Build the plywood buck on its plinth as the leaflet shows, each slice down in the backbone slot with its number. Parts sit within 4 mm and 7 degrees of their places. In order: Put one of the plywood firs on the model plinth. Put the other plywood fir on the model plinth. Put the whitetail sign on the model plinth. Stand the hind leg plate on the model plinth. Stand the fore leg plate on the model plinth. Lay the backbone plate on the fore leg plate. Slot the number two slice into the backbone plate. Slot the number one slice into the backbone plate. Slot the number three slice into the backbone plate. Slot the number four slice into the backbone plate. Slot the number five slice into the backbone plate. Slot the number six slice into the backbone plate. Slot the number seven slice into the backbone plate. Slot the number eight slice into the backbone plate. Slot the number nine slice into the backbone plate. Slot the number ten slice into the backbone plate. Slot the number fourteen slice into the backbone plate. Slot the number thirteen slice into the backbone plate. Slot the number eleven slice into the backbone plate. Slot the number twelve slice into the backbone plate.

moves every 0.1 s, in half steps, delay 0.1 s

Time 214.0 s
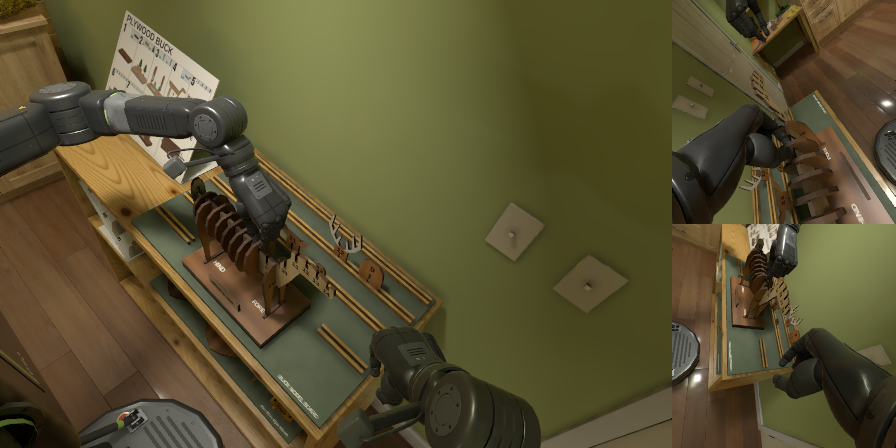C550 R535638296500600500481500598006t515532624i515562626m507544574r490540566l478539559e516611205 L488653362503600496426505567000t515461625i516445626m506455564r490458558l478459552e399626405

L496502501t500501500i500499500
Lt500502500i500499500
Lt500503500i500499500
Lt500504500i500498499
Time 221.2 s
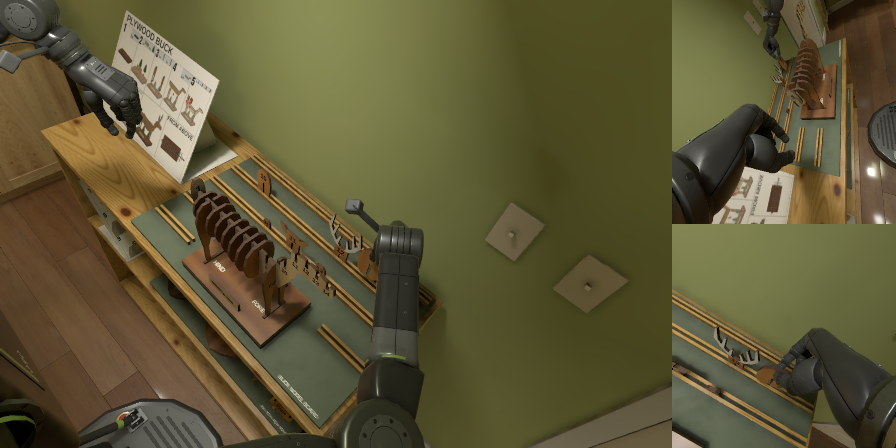C550 R547672376480597515559500581000t515537624i516553626m507544565r490542558l479541553e528624272 L417638411500600499401500516005t515467625i516439625m506456574r490460566l479461560e322613398

R455428484500460500500
R453428483502460501500
R451432484502460501500
R451434482501462502500
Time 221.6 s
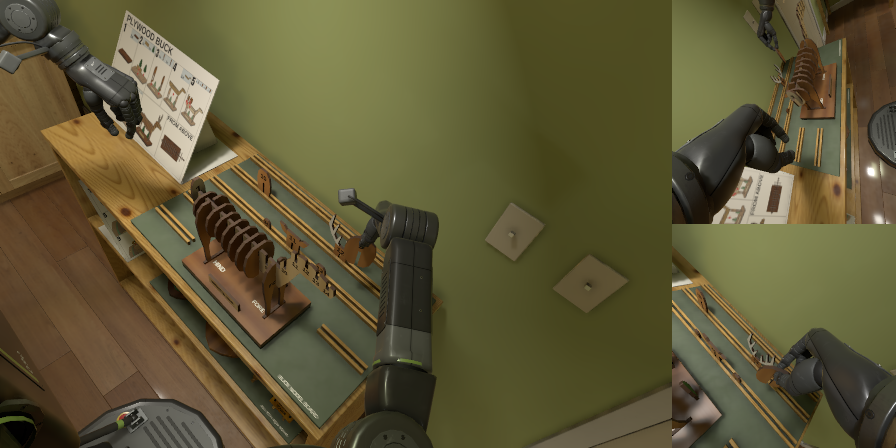C550 R538657373476597510533499594000t515537624i516553626m507544565r490542558l479541553e529620268 L417638411500600499401500516005t515467625i516439625m506456574r490460566l479461560e322613398

R449434482501462502500
R447434483501462502500
R444436481502460499500e500478506
R444440481502460499500e499476511
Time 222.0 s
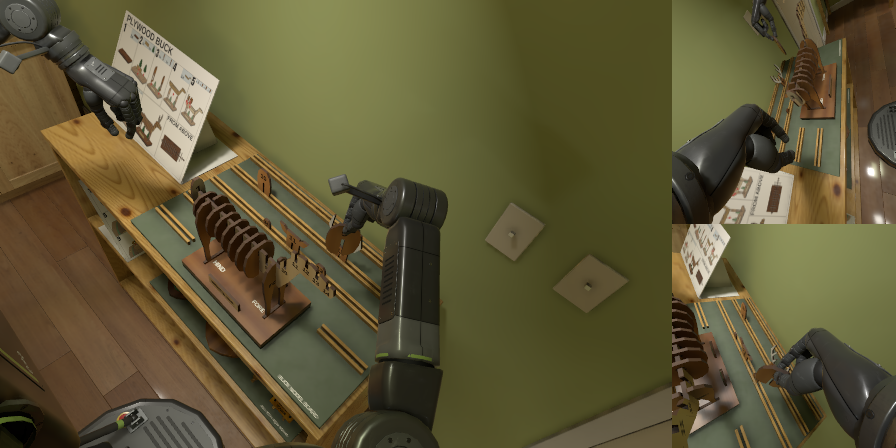C550 R526643369474596503506498600000t515537624i516553626m507544565r490542558l479541553e529616268 L417638411500600499401500516005t515467625i516439625m506456574r490460566l479461560e322613398

R442440480501462502500e498480513
R439444479501462502500e497482518
R437446479500460500500e495484518
R435448478500462500500e495484518
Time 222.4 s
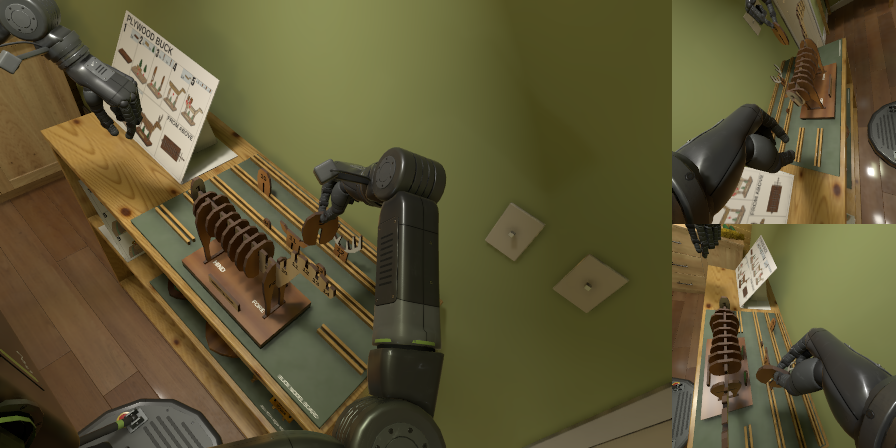C550 R514631365474597497477497597000t515537624i516553626m507544565r490542558l479541553e529612271 L417638411500600499401500516005t515467625i516439625m506456574r490460566l479461560e322613398

R430458477501462502500e495488518
R430468475502462501500e496490516
R434496476502462501500
R444524480501466502500
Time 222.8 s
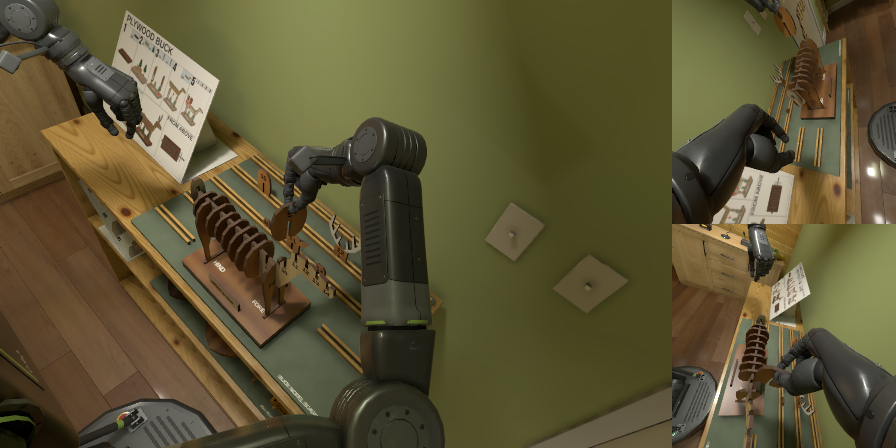C550 R499624361476597491451496587000t515537624i516553626m507544565r490542558l479541553e528609274 L416638411500600499401500516005t515467625i516439625m506456574r490460566l479461560e322613398

R464538486501472502500
R485540492500478500500
R494534495500484500500
R499520496500490500500
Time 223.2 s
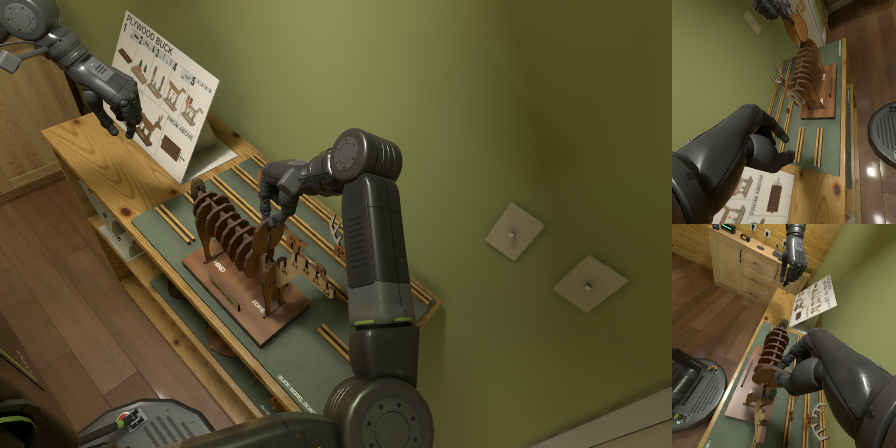C550 R493632359478597486435496575000t515537624i516553626m507544565r490542558l479541553e527614277 L417638411500600499401500516005t515467625i516439625m506456574r490460566l479461560e322614398

R499508496500494500500
hold
hold
hold
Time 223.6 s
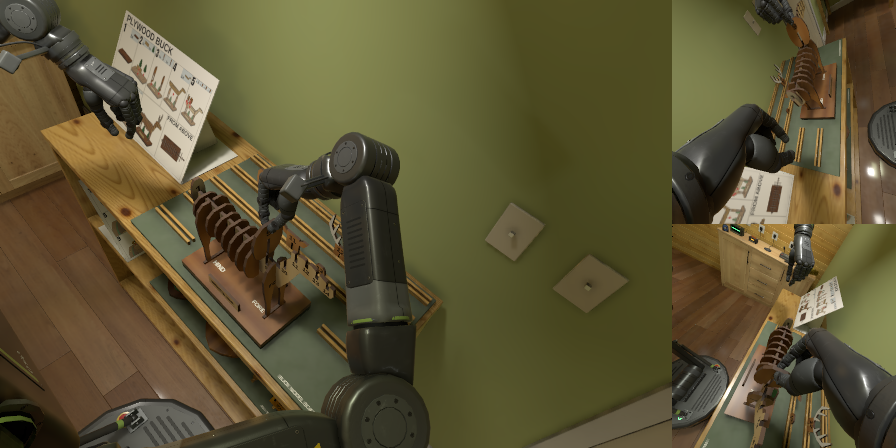C550 R492634358478597485432496573000t515537624i516553626m507544565r490542558l479541553e527615278 L416638411500600499401500516005t515467625i516439625m506456574r490460566l479461560e322614398

hold
hold
R503498495
hold
hold
